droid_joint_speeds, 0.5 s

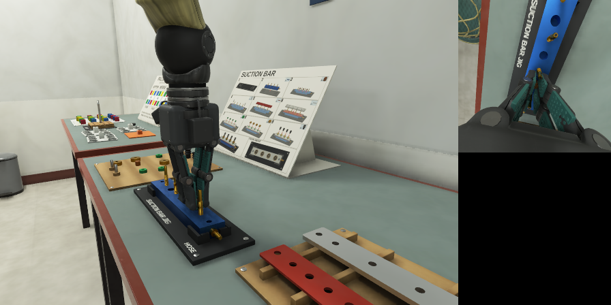R joints 142 16 6 118 -35 -29 121, 646 -263 836, 0 0 -100, 100 -9 0, 8. Torso joints 552. Camera 422 -679 1019, 57 79 -24, 81 -59 -2

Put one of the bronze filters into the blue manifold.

[-0.02, -0.01, -0.01, 0.00, 0.00, 0.03, 0.00, 1.00, 0.000]
